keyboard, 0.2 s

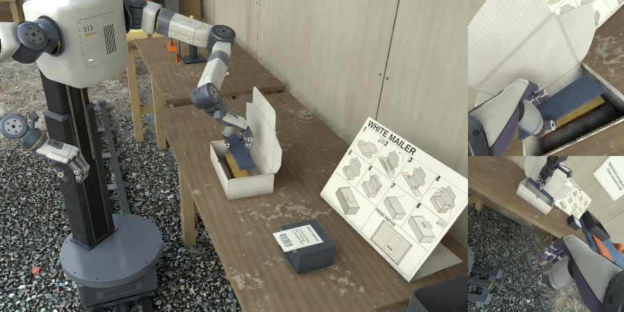R -473 740 1101, 10 99 1, 99 -10 11, 32, tips 15 23 124, 20 70 126, 4 70 126, -12 71 121, -28 73 109. L 17 768 1331, 0 100 0, -96 0 -27, 44, tips 15 -17 124, 21 -76 126, 5 -77 125, -12 -77 121, -27 -73 109. Base. Camera 883, 0 52 86, 100 -1 0

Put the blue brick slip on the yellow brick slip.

L> f20 x15
